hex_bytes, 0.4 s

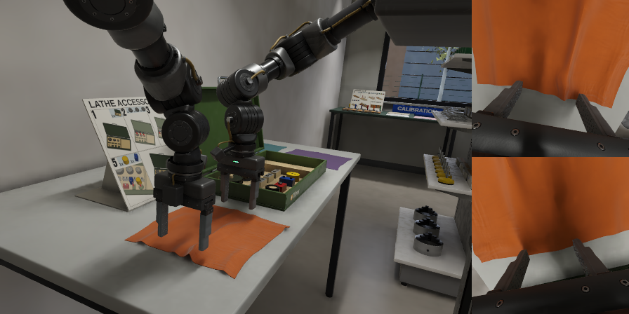R 27 311 843, 0 100 0, -87 0 50, 71. L -83 311 624, 0 100 0, 88 0 -47, 87. Base. Camera 348, 2 23 97, 100 -7 0

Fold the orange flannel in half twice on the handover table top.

7F67FE8C28008008005AB7FF7FE8CA7FA7FC809363800800800
